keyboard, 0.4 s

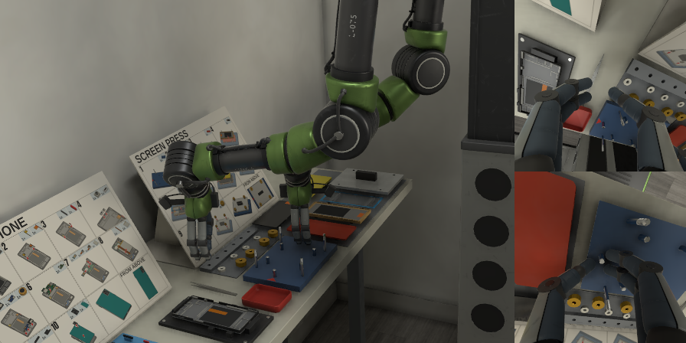R 51 765 1540, 3 100 -8, -15 -7 -99, 13, tips 0 -16 145, 12 16 147, -12 12 145. L -170 706 1392, 0 100 0, 19 0 98, 23, tips 0 21 146, 12 -20 147, -12 -20 147. Base. Camera 1599, -3 36 93, 100 8 0

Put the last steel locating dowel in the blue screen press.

R> r6 z7 thumb 0 -2 0 index 0 -1 0 middle 0 1 0
